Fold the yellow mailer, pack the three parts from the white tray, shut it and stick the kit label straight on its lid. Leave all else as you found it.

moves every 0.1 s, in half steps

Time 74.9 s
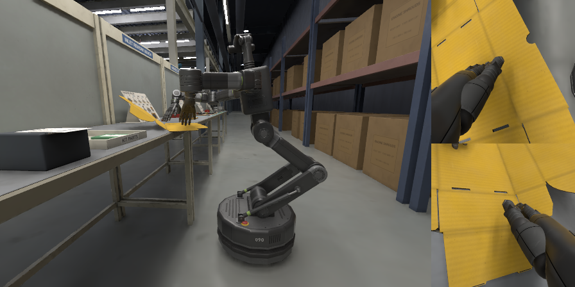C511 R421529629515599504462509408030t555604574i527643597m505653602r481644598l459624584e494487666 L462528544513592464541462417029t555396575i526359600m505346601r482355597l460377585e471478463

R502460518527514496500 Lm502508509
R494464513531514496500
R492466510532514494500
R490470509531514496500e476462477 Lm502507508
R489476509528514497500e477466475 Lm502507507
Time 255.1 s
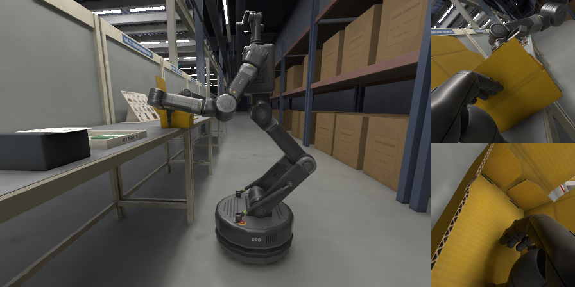C511 R432531574479598502482498402060t514509624i521582625m504586625r487587622l472589609e507502637 L436517516500579561500561421092t515506625i521399626m504398626r487399621l473403606e507508466

L508468513504498499500i500510500m500511500r500506500l499504502
L510468514504498499500t500497500i500501500m500500499r500504500l500501501
L507468517t501482500i500509501m500504500r500503500l500502501
L507468523502500501500t501469497i500516500m500508499
L502468539t501474497i500515499m500508499
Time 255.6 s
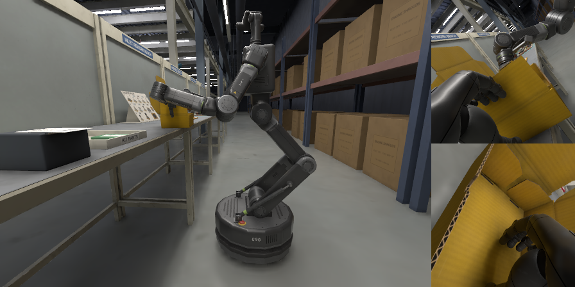C511 R432531574479598502482498402060t514509624i521582625m504586625r487587622l472589609e507502637 L438509520499577563501563423054t516483625i521415627m504411625r487408621l472407608e508508466

L499472552t499514500i500494499m500498500
L499486561498500499500t499525501m500493500
L497500565496500499500m500492501
L499514561492500499500m500496500
L498520556487500500500i500496499m500499500
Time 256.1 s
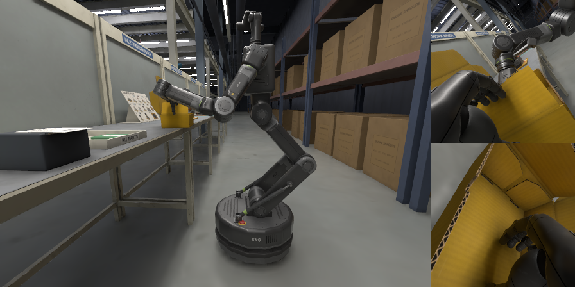C511 R432531574479598502482498402060t514509624i521582625m504586625r487587622l472589609e507502637 L439507534499579561501561421071t515496624i521412626m504409625r487409621l472407608e505510471

L499526546477500501500
L498528537468500500500i500497499
L497528527464500501500i500499500
L498526518464500501500i500501500
L498524512462500500500m500499501
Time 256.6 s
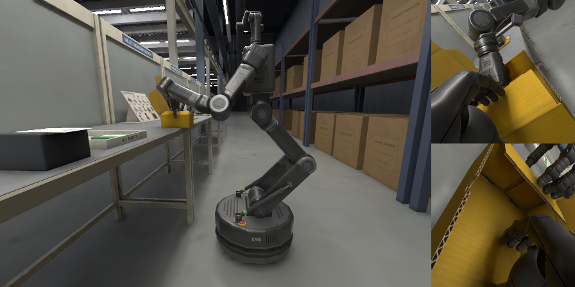C511 R432531574479598502482498402060t514509624i521582625m504586625r487587622l472589609e507502637 L439514542499592538501538408073t515497624i521408625m504409625r487409621l472407608e501507473

L497524508462500500500
L499526504462500500500
L498528499466500499500
L498520499479500499500m500501500
L498508499492500499500
